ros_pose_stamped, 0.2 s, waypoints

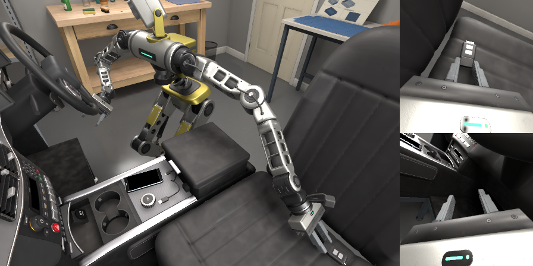R 397 -93 138, 80 59 -9, 44 -47 77, 56. L 220 895 86, 4 76 -65, 100 -5 0, 29. Base. Camera 685 804 751, -58 -50 -65, -66 75 2
right_pose: {position: {x: 0.3966, y: -0.0926, z: 0.1380}, orientation: {x: 0.537, y: 0.507, z: 0.669, w: 0.082}}
right_gripper: {position: 0.0556}
left_pose: {position: {x: 0.2202, y: 0.8947, z: 0.0863}, orientation: {x: -0.658, y: -0.624, z: -0.304, w: 0.290}}
left_gripper: {position: 0.0288}
base: {forward: 0.0000, left: 0.0000, turn_left: 0.000}

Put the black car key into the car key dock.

right_pose: {position: {x: 0.3278, y: 0.0463, z: 0.1537}, orientation: {x: 0.527, y: 0.521, z: 0.645, w: -0.188}}
left_pose: {position: {x: 0.3061, y: 0.7937, z: 0.1449}, orientation: {x: -0.820, y: -0.450, z: -0.270, w: 0.227}}
left_gripper: {position: 0.0000}
base: {forward: 0.0005, left: -0.0001, turn_left: 0.000}
